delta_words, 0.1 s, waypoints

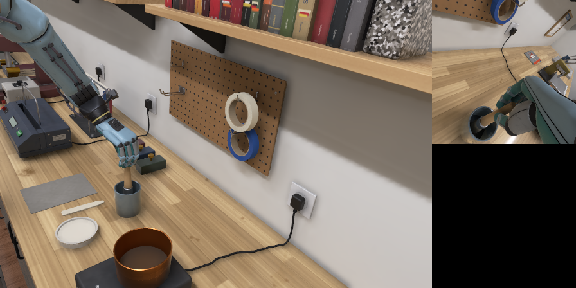R -223 522 865, 7 100 2, 94 -6 -35, 7, tips 16 36 123, 22 57 125, 3 59 125, -12 53 122, -28 55 109. Camera 712, 4 46 89, 100 -9 0

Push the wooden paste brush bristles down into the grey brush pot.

R down 11 tipaway 0 close 7t501513496i499492497m501494497r500501500l500501500
